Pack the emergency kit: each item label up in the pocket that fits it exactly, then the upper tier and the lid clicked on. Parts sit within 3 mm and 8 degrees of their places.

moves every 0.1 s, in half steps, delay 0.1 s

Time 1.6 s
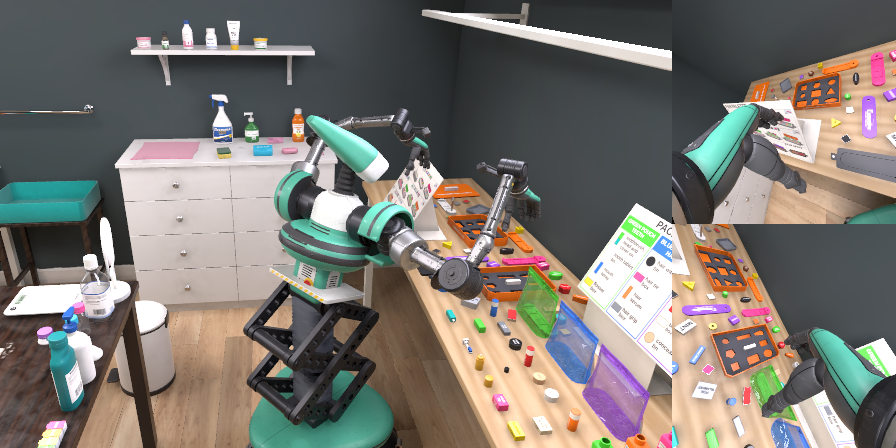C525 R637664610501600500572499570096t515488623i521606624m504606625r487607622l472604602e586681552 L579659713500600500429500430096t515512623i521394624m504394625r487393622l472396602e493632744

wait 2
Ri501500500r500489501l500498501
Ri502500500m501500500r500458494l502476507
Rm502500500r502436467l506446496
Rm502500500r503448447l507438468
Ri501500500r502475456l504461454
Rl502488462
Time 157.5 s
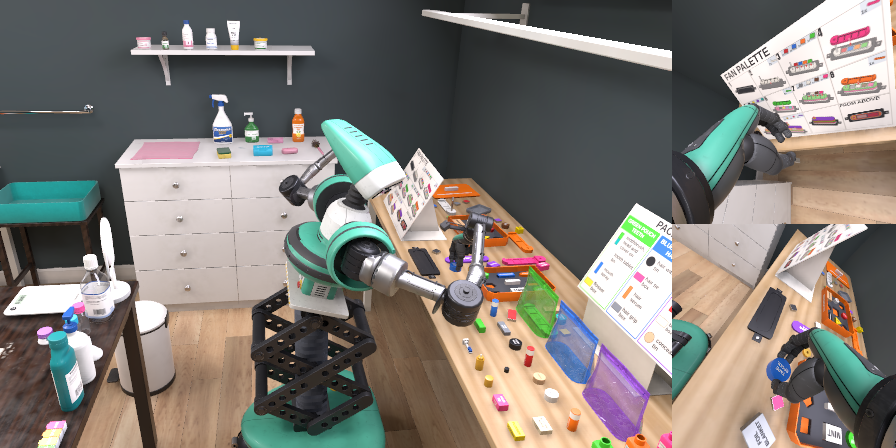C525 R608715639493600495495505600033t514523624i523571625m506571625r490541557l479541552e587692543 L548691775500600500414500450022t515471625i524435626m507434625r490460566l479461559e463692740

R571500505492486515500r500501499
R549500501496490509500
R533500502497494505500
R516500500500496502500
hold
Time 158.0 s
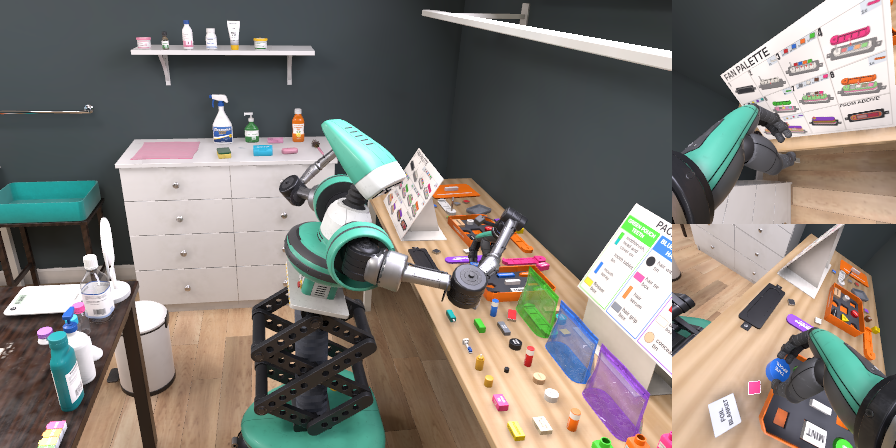C525 R624715639481597488482509598033t514523624i523571625m506571625r490542556l478542551e592689558 L548691775500600500413500450022t515471625i524435626m507434625r490460566l479461559e463692740

R500498500500500500500
hold
hold
R500500500 B501502500
B502508500
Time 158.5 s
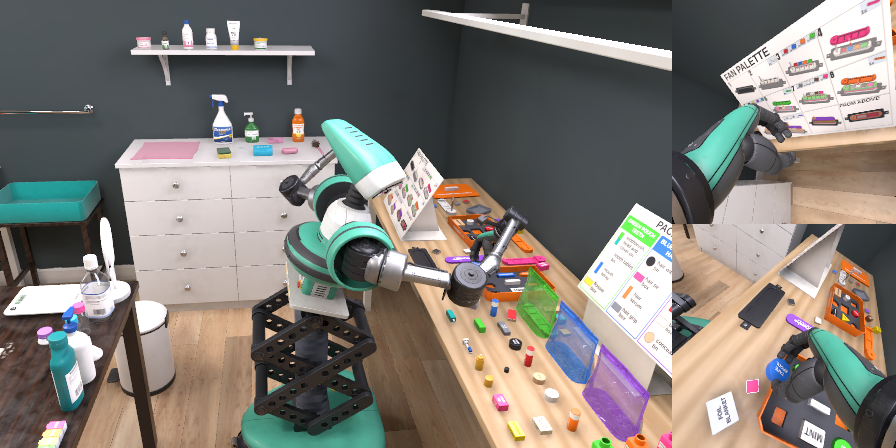C525 R624715640481597487481509598033t514523624i523571625m506571625r490542556l478542551e592689559 L548691775500600500413500450022t515471625i524435626m507434625r490460566l479461559e463692740

B505517500
B507527500
B510536500
B512544500
B515551499
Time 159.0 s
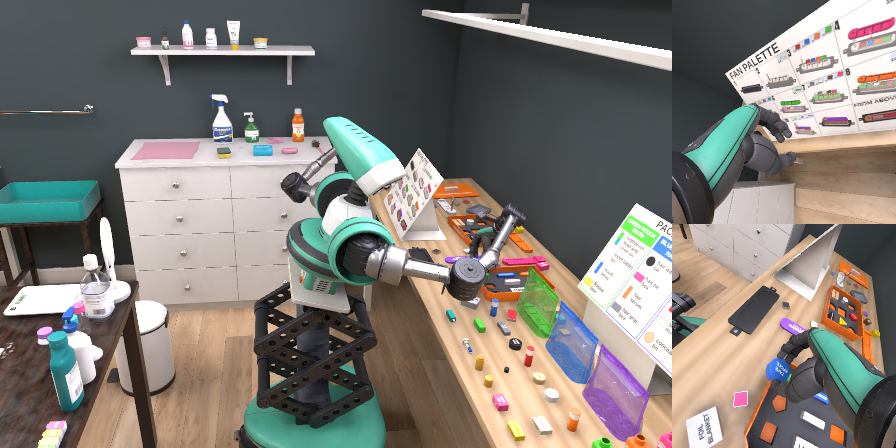C525 R625715647481597488481509598033t514523624i523571625m506571625r490542556l478542551e594689569 L549690782500600500414500450022t515471625i524435626m507434625r490460566l479461559e465692750

B516558499
B517563500
B518567500
B520570500
B520572499
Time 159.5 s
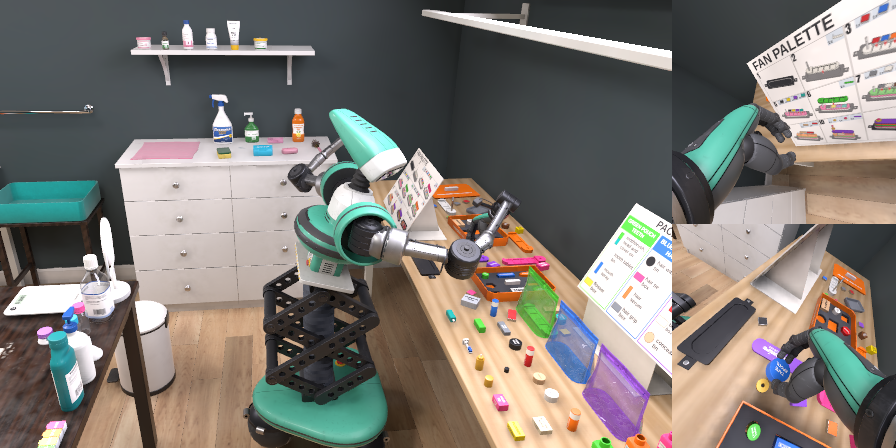C525 R630715676481597487481509598033t514523624i523571625m506571625r490542556l478542551e598689599 L554691811500600500413500450022t515471625i524435626m507434625r490460566l479461559e469692781

B520572500
B520571499
B519568500
B518564500
B517559500
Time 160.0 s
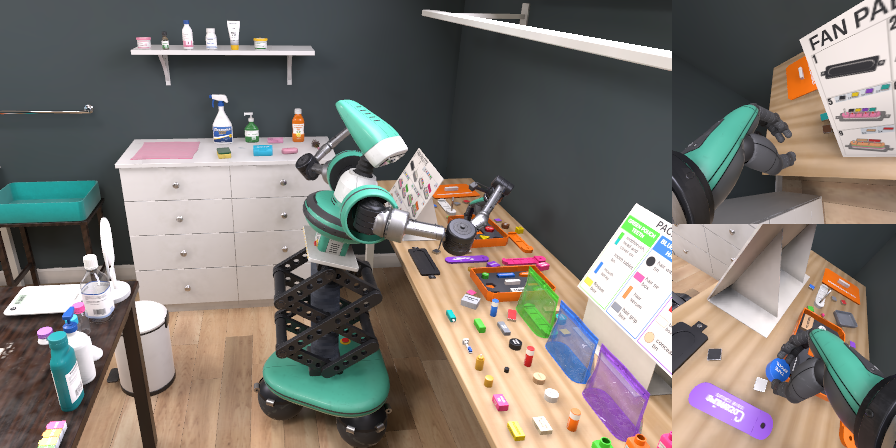C525 R635715713481597487482509598033t514523624i523571625m506571625r490542556l478542551e604689636 L559691848500600500413500450022t515471625i524435626m507434625r490460566l479461559e475692817

B515554499
B512546500
B510538500
B508529500
B506520499
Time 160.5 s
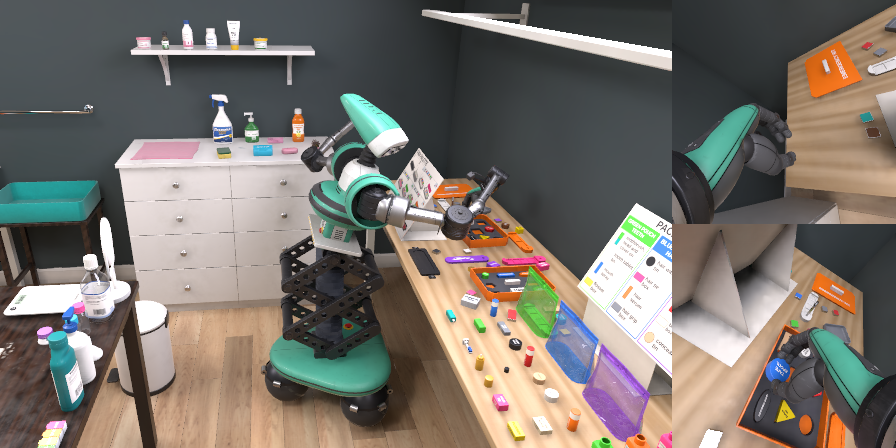C525 R640715741481597487482509598033t514523624i523571625m506571625r490542556l478542551e608689662 L564691877500600499413500450022t515471625i524435626m507434625r490460566l479461559e479692844

B503510500
hold
hold
hold
hold
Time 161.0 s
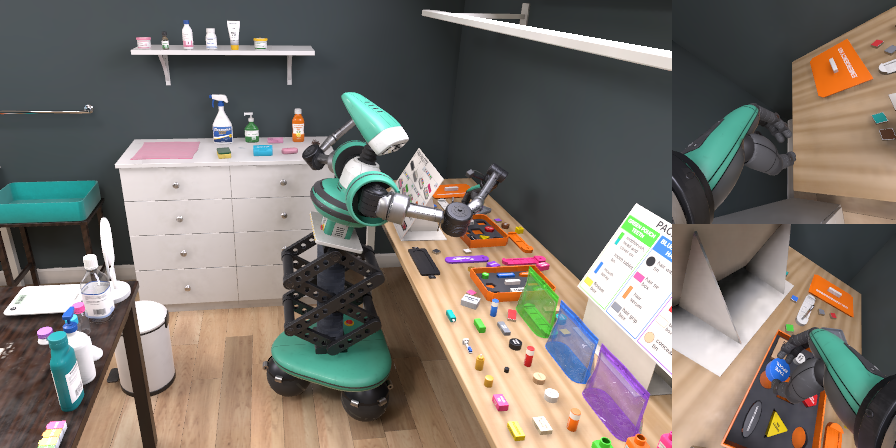C525 R641715748481597487482509598033t514523624i523571625m506571625r490542556l478542551e608689668 L565691884500600500413500450022t515471625i524435626m507434625r490460566l479461559e480692849

R501512502
R502522500
R500534498
R500538498
R502538499500500502500
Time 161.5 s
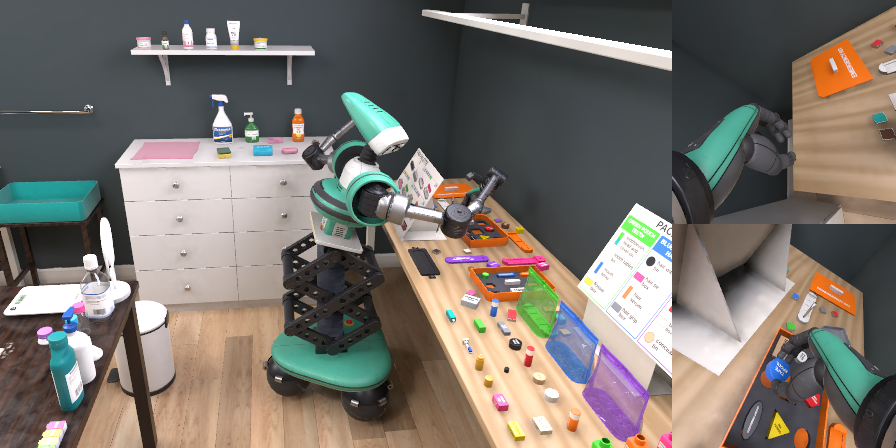C525 R641719748481597487482509598033t514523624i523571625m506571625r490542556l478542551e608691668 L565691883500600500413500450022t515471625i524435626m507434625r490460566l479461559e480692849

R502534500
R502528500
R500526500
R500522498
R500522498
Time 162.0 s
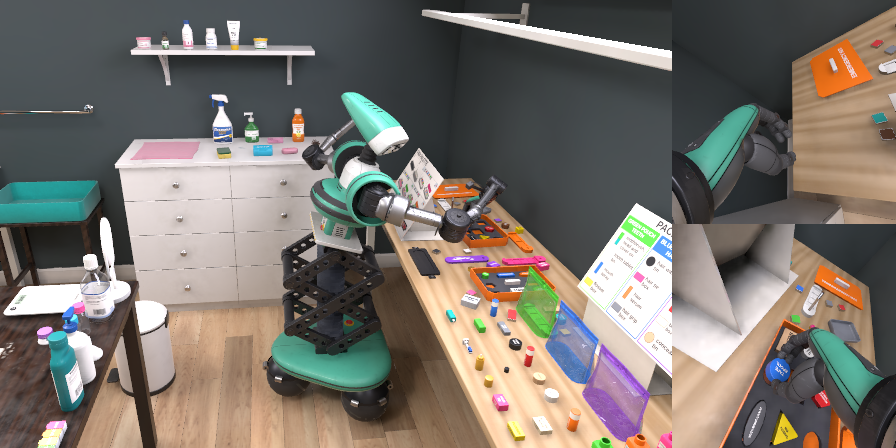C525 R641727748480597487482509598033t514523624i523571625m506571625r490542556l478542551e607695668 L565691883500600500413500450022t515471625i524435626m507434625r490460566l479461559e480692849

R500518500
R500516500
R503510503
R507506506502500499500
R501504502509500490500
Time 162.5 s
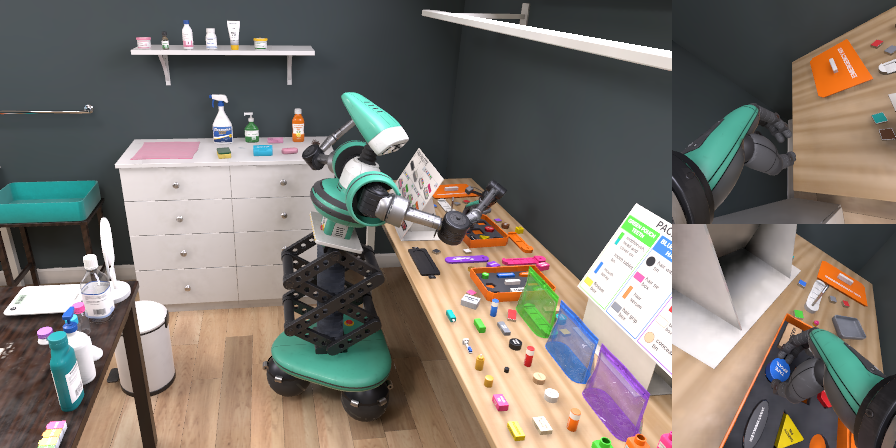C525 R642732748480597487482509598033t514523624i523571625m506571625r490542556l478542551e607697668 L565691883500600500413500450022t515471625i524435626m507434625r490460566l479461559e480692849

R496506499515500479500
R491508494517498473500e482512446
R491506494516498475500m500496499r500501500
R495504497512498484500
hold
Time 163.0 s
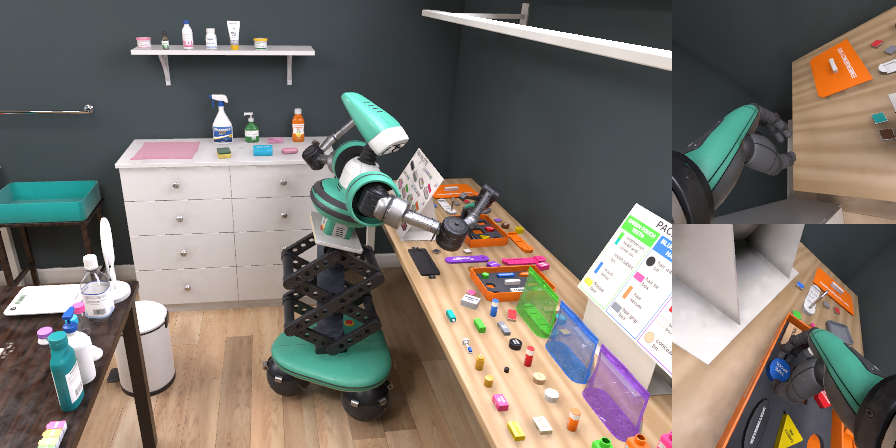C525 R642733748496600498482501598033t514523624i523571625m506571625r490542556l478542551e604699659 L565691883500600500413500450022t515471625i524435626m507434625r490460566l479461559e480692849

R498500500
hold
hold
R500500500t501507499i500497500m500497500
Rt501500500i500499500m500499500
Rt500499500i500501500m500501500
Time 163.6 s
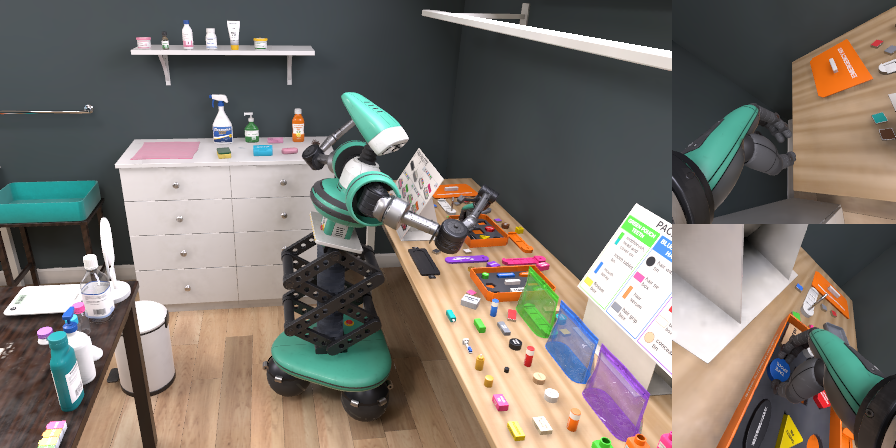C525 R641734748499600500481499598033t514523624i524571625m506571625r490543556l478542551e603700657 L565691883500600500413500450022t515471625i524435626m507434625r490460566l479461559e480692849

Rt500498500i500502500m500502500
Rt500498500i500503500m500503500
Rt500498500i500503500m500504500
Rt500497500i500503500
Ri500503500m500503500
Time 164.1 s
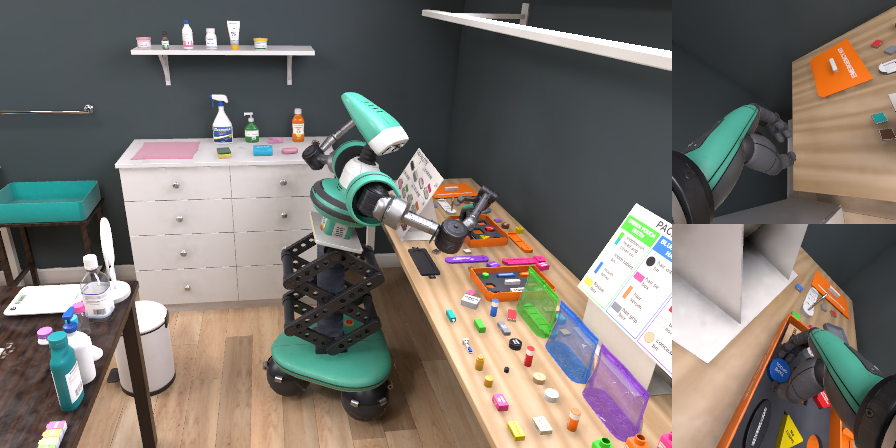C525 R641734748499600500481499598039t514520624i524574626m506574625r490543556l478542551e603700657 L565691883500600500413500450022t515471625i524435626m507434625r490460566l479461559e480692849

Rm500502500
Ri499502500
R500490500
R500470500
R501444496500502500500i500499500m500499500r500499502l500499501
R502426490500506500500i501499500r500498504l500498504
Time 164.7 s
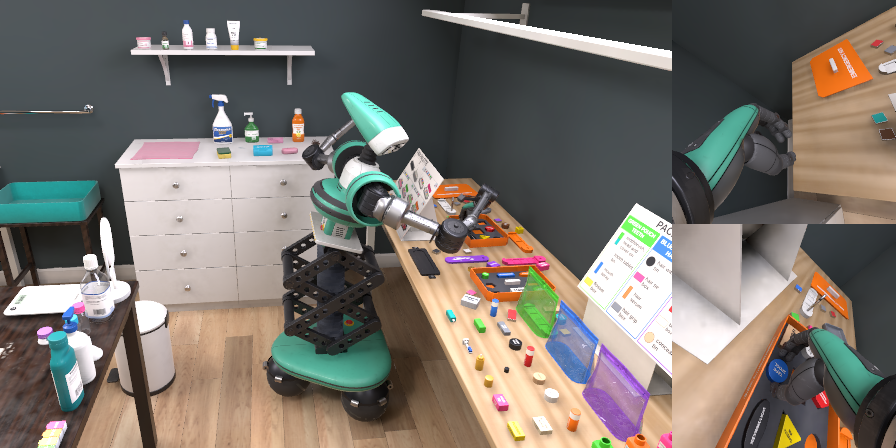C525 R641731748498600500481499598044t514518624i523577626m506577625r490543556l478542551e603699657 L565691883500600500413500450022t515471625i524435626m507434625r490460566l479461559e480692849

R507428469498518500500t501500500r500499503l500499503
R517440438498536500500r500499507l501498503
R524462407498552500500r500499505l501499504e464476417
R529478388500562500500r500499505e449480403
R528490381500566500500e438484405
